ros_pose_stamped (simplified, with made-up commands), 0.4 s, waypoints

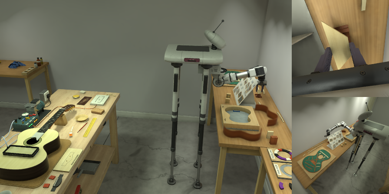R 702 330 66, 0 0 -100, 100 0 0, 42. Base. Camera -15 -2491 1256, -16 89 -43, 99 17 -1
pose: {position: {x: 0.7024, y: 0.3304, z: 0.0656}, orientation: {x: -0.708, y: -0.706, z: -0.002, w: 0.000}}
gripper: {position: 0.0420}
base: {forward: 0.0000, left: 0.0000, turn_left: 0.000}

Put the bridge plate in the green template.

pose: {position: {x: 0.6979, y: 0.3525, z: 0.2146}, orientation: {x: -0.735, y: -0.678, z: -0.001, w: 0.003}}
gripper: {position: 0.0323}
